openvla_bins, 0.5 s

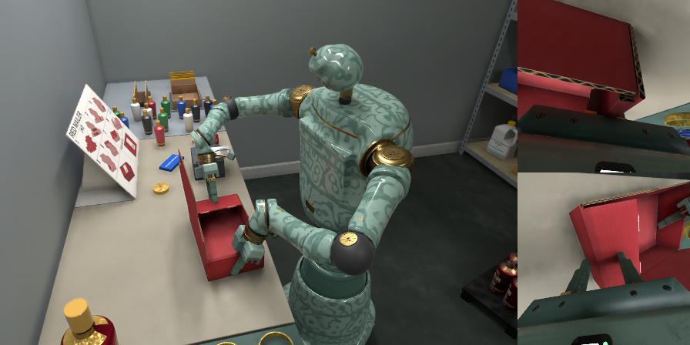R -156 88 1290, 15 98 9, 29 4 -96, 50. L -72 282 1109, -45 82 36, 34 53 -78, 11. Base. Camera 875, 1 -83 -56

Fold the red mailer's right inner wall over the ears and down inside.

130 143 128 191 117 147 116 128 128 128 128 128 128 22 128 128 128
